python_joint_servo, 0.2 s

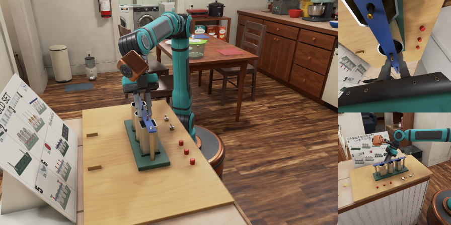R joints 19 3 89 20 61 -40, 777 -172 147, 52 15 -84, -27 96 0, 22. Base. Camera 1549 -106 537, -89 1 -45, 2 100 -1
arm.servo_j([0.328, 0.060, 1.555, 0.356, 1.065, -0.699])
arm.gripper.move(0.022)
base.move(0.000, 0.000, 0.000)

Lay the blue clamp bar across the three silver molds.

arm.servo_j([0.327, 0.060, 1.564, 0.356, 1.057, -0.701])
arm.gripper.move(0.001)
